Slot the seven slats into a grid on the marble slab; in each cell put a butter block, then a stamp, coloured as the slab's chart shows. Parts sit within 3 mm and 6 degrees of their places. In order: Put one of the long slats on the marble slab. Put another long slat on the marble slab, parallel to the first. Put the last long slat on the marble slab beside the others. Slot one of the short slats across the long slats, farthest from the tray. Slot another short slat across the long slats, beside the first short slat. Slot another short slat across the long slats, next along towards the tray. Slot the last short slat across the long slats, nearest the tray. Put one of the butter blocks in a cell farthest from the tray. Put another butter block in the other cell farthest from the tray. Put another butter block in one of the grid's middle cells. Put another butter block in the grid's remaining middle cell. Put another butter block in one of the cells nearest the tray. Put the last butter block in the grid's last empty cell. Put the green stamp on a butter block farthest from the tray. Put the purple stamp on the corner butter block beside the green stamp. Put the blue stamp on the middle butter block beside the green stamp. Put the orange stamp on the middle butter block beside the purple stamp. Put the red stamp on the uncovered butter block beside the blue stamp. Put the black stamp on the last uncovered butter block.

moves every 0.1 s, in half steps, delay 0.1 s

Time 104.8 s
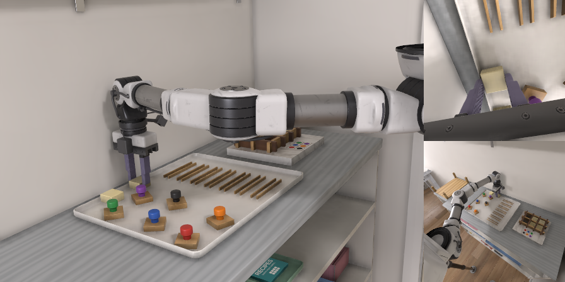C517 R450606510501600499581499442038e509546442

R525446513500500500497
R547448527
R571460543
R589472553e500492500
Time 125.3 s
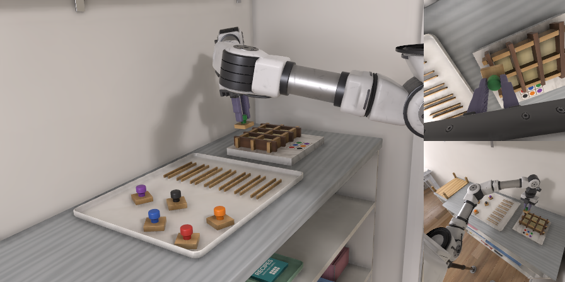C517 R522584569513599499569492572022e516532480

R570504586501486497500
R562514577502486499500
R553524563502488499500
R536528543502492499500
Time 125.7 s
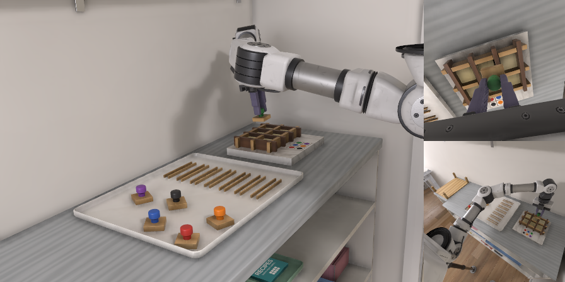C517 R537585587514599500561491578022e525533497

R520524525502496499500
R506514510
R502506503
hold
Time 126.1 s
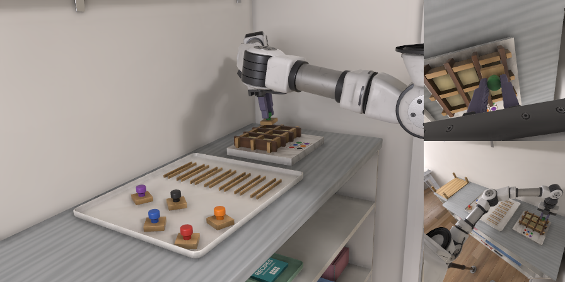C517 R542590593515599501558490581022e528535502

hold
R499506498
R499512498
R499512498
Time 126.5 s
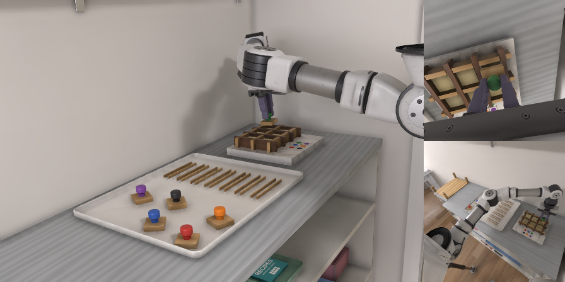C517 R542590593515599501558490581022e528536502

R500506500
R497502499
R494502499
R497506499500498504500
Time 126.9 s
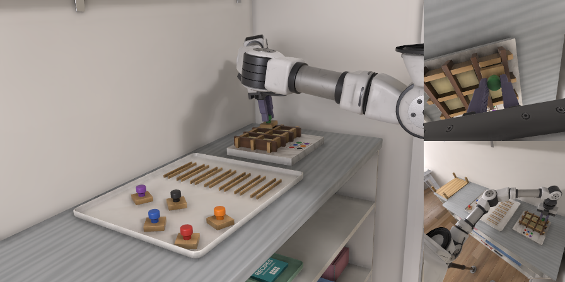C517 R542592593515599501558490581022e528536502

R500510500499498510500
R506512501497500518500e508498509
R507512500495500522500
R506510501498500515500
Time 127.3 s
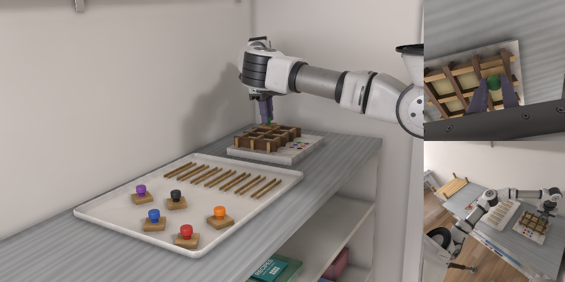C517 R542594593508600501558495581022e528536502

hold
R500500500500500500500
hold
R500500500500500500516
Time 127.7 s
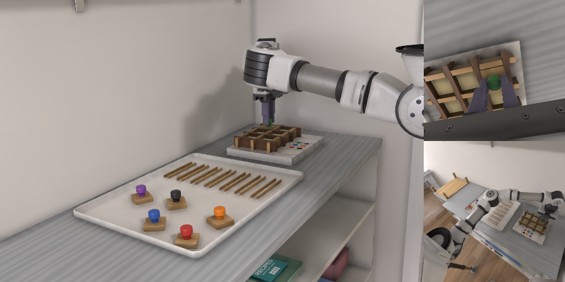C517 R542595593501600500558500581022e529535504

R500500500
hold
hold
hold
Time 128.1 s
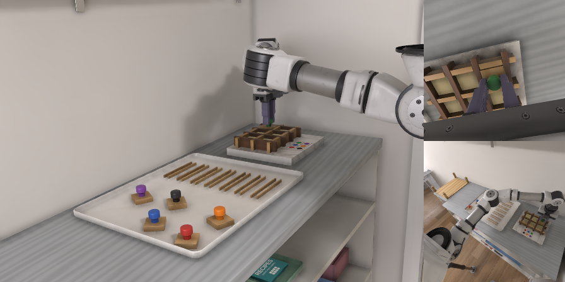C517 R543595593501600500558500581030e529535504

hold
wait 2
R499480498
R496460493
R480450475500504500500
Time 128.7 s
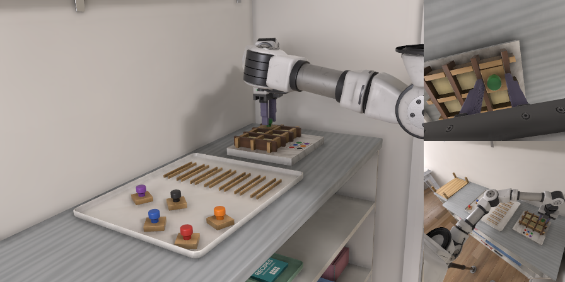C517 R543594593501600499558500581038e530535504

R459458452500508500500
R441472431500510500500
R432484420500512500500
R427496416500512500500
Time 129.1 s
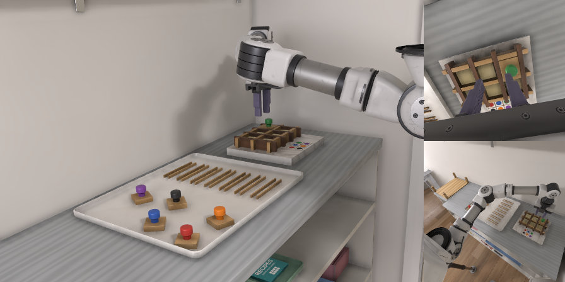C517 R535585584501600500562500578038e524530494

R427504416498512501500
R427506416497512499500
R427508416499512498500
R427508416500512500500
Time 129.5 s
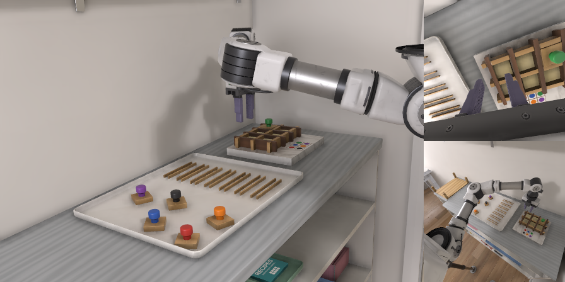C517 R520585566501600500569500572038e516529476

R429510415500512500500
R429508415498512501500
R427510416498512501500
R427508416500514500500
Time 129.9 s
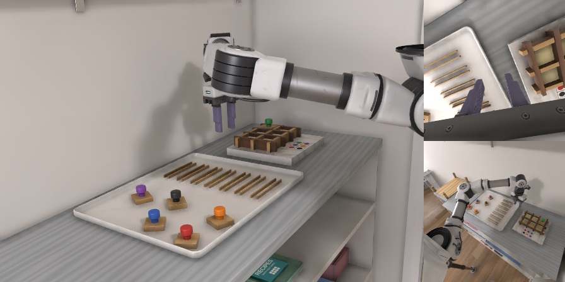C517 R505587549501600500575499566038e511531458

R429508415499514498500
R429508415499512498500
R427510416498512501500
R427508416498512501500
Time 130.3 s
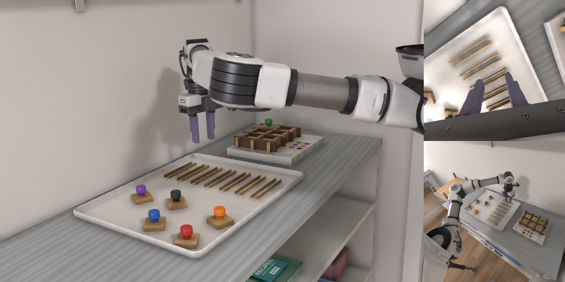C517 R490588531501600500581499558038e510532443

R427506416500512500500
R429506415500512500500
R429508415500512500500
R427510416500512500500
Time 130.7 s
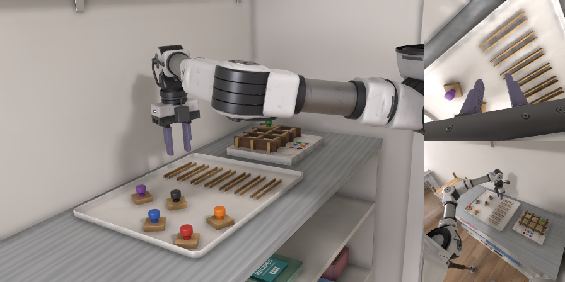C517 R474590513501600500586499551038e511534431

R428512418500512500500
R435520425500510500500
R446526435498508501500
R464528457498506501500
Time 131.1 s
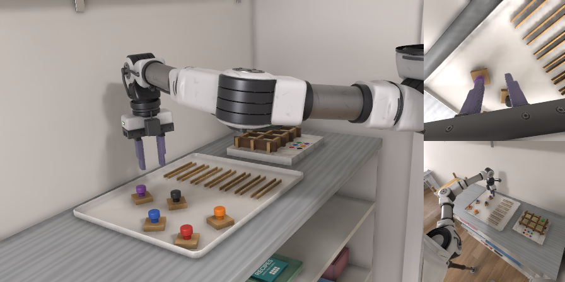C517 R460593496502600500590498543038e513537423

R479526478
R492516491501502502500
R498506497
hold
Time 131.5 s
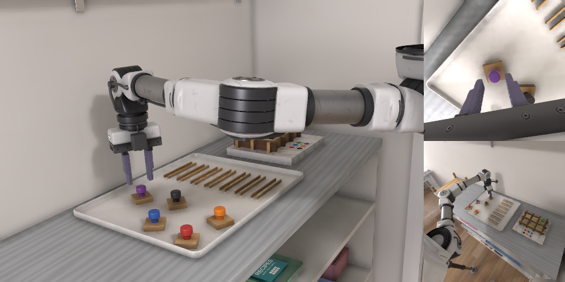C517 R454598490501600500591499541038e513540421

hold
hold
R500514500
R500526500
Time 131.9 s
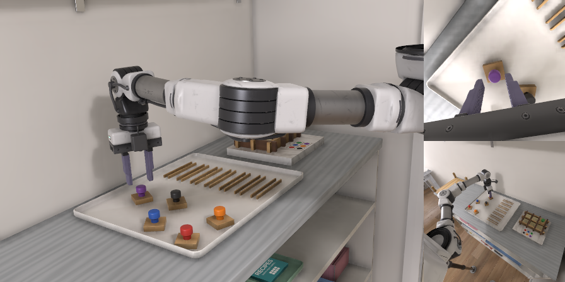C517 R454598490501600500591499540038e513540421

R500530500
R500524500500500500476
R500516500
R498510501
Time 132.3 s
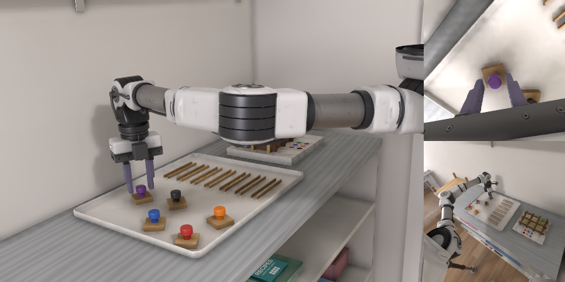C517 R454604490501600500591499540038e513542421

hold
hold
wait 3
R500478500
R504456502
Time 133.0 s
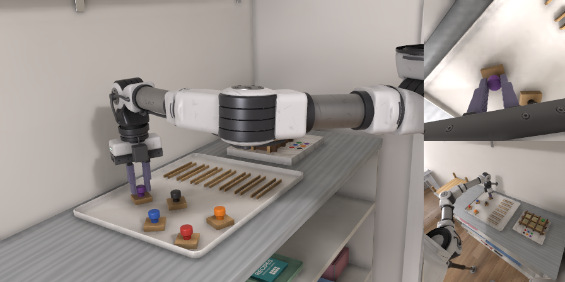C517 R454604490501600500591499540022e513543421

R520444518499498498500
R539450537499494498500e498478513
R559462558499490498500e495484519
R574474570500488496500
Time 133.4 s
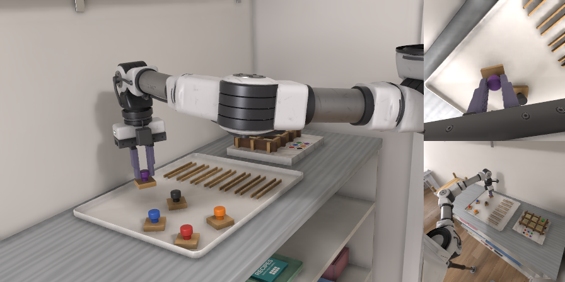C517 R458595493501600500591499542022e513538422

R581484577500488496500
R582490579498488497500
R583492581498488497500
R583492581500488496500
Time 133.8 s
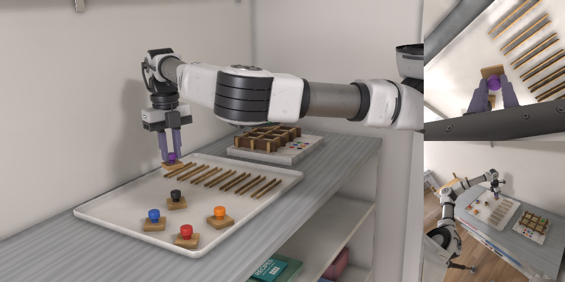C517 R474591509503600499586498550022e512535428

R582492579500488496500
R582490579500488496500
R582490579501488497500
R582490579501488497500
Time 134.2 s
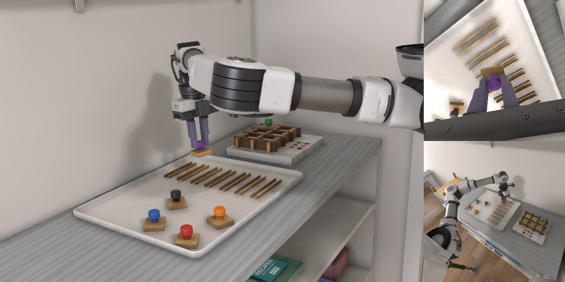C517 R491589526506600498582496558022e510533439

R582490579500488496500
R583490581500486496500
R583490581501486497500
R582490579501488497500
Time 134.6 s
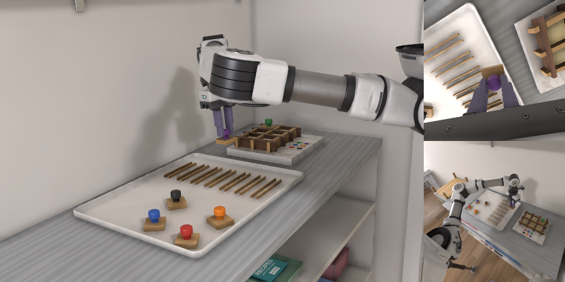C517 R509587542509600498576494565022e510531453

R582490579502488496500e511504575
R582490579501488494500e516502575
R582492579500488496500e522500581
R582492579501488497500
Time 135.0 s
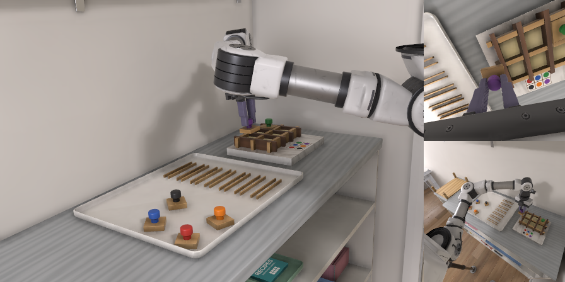C517 R526585559511599500569492572022e513530469

R583498581501488497500
R581502577502488496500
R575514571502488496500
R564522562501490497500
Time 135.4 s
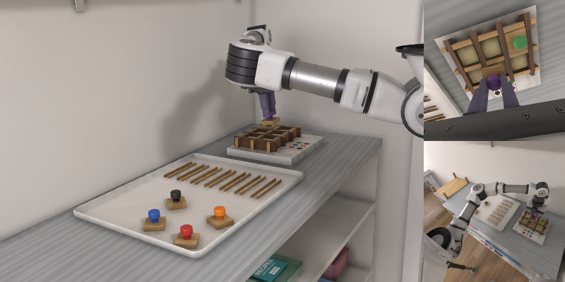C517 R543584575513599500562491578022e520530486

R542528542501494497500
R522526524502496499500
R508516509
hold
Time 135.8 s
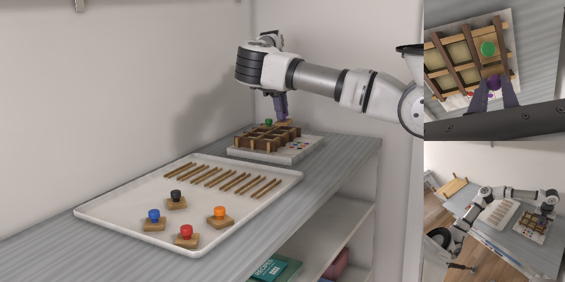C517 R553589585515599501558490581022e524533496

hold
hold
R499506498
R499512498
R499512498
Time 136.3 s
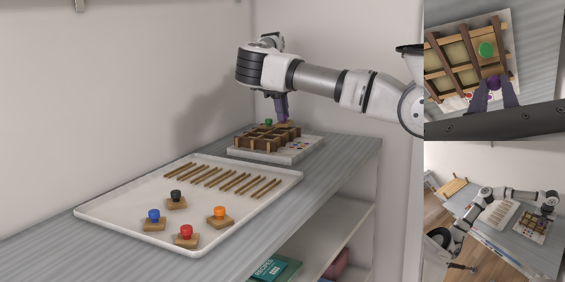C517 R553590585515599502558490581022e524533496

R500506500
R497502499
R494502499
R496506500499500506500
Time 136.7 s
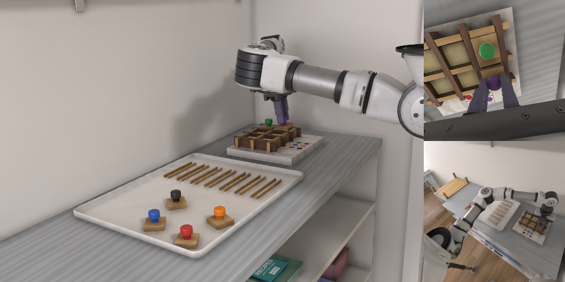C517 R553592585515599502558490581022e524534496

R500510500499500510500
R506512501497500518500
R507512500498500523500
R507510500498500515500
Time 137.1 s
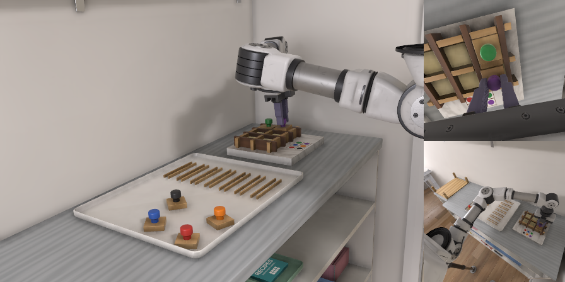C517 R553594585508600501558495581022e525533497

hold
hold
R498500501500500500516
hold
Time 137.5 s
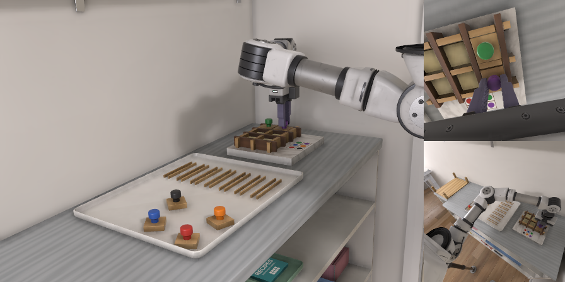C517 R554595585501600500559500581022e527531499

R500500500
hold
hold
hold
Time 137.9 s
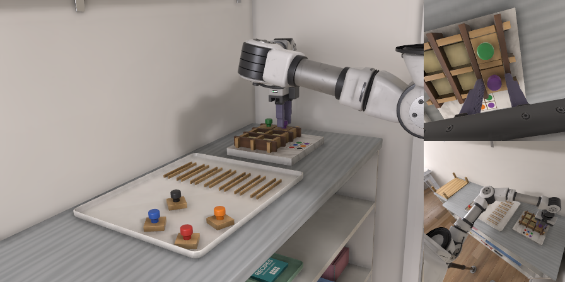C517 R554595585501600500559500581038e527531499

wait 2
R499480498
R496460493
R483454473500506500500
R466460448500512500500
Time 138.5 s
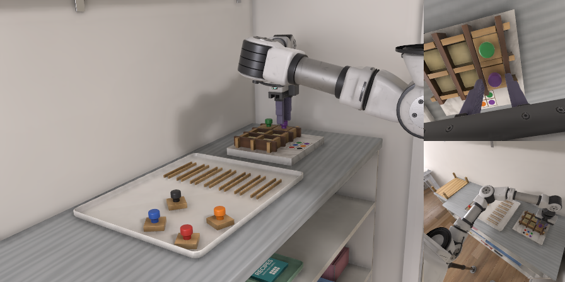C517 R553591584501600500559500581038e527529498

R450472427500516500500
R443484415500518500500
R440494410498518501500
R439500408497518499500
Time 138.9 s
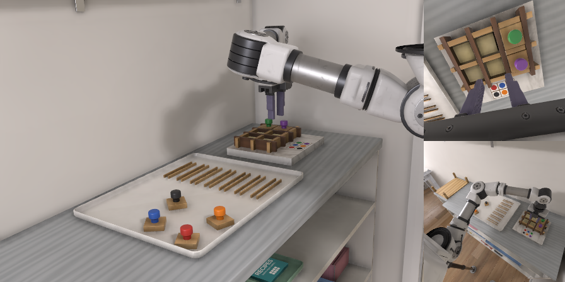C517 R544585571501600501567499574038e519525483

R439504408497518499500
R437508410500520500500
R437508410500520500500
R439506408497518499500e485516403
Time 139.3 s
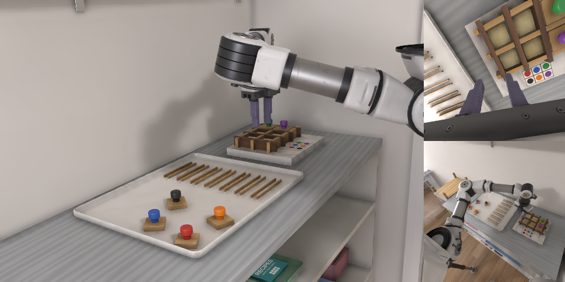C517 R531585552501600500577499564038e513526463

R439506408497518499500
R440508410500520500500
R437508410500520500500
R439508408498518501500
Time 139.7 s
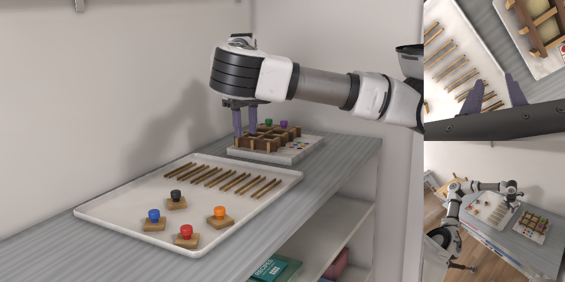C517 R518586533501600500585499553038e511529442

R439508408498518501500
R440508410498518501500
R438508411499518498500
R439506408499520498500
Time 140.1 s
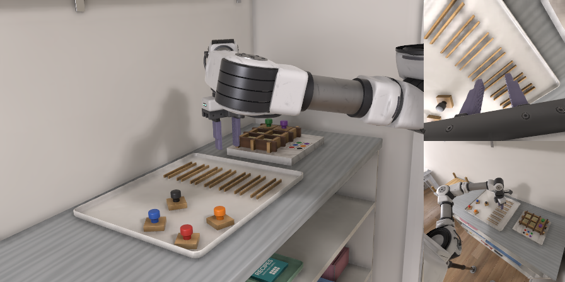C517 R505588514501600500591499541038e513531423

R439506408500520500500
R439506408498518501500
R440506410498518501500
R440506410500520500500
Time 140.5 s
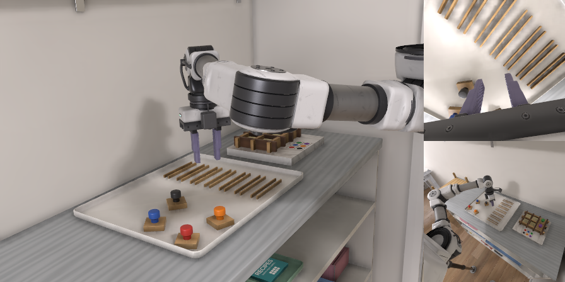C517 R493589495501600500596499528038e519534408

R439504408500520500500
R439504408500518500500
R440508410500518500500
R441512412500518500500
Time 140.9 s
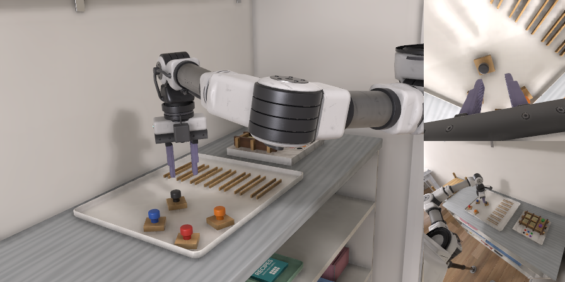C517 R480590476501600501599499514038e525537397

R446518420498518501500
R454526432498516501500
R469528453500510500500
R483526476500504500500
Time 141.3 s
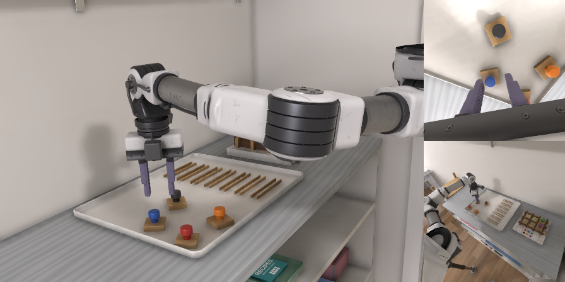C517 R468594459501600500600499501038e528540392

R495516491
R499506498
hold
hold
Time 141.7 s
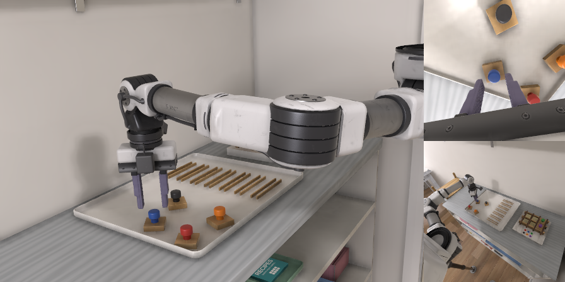C517 R466598456501600500600499500038e529542391

R498514501
R498526501
R500530500
R500524500500500500476
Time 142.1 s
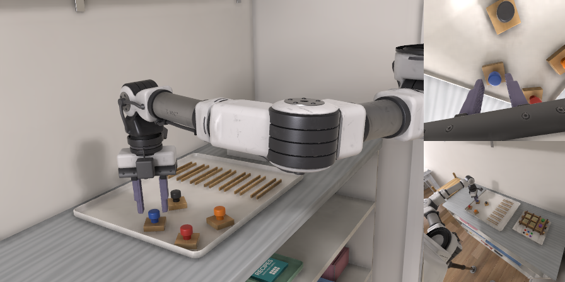C517 R466601456501600500600499500038e528543391

R500516500
R500508500
hold
hold
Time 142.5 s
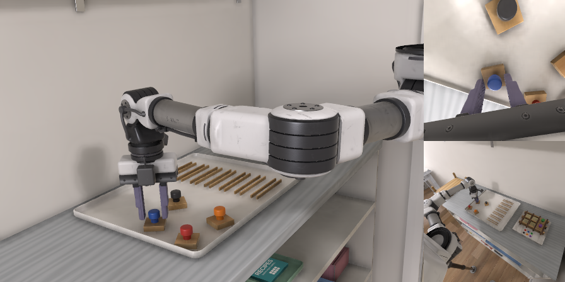C517 R466604456501600500600499500028e528545391

hold
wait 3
R500478500500500500490e500498500
R502458503
R513448520499504498500
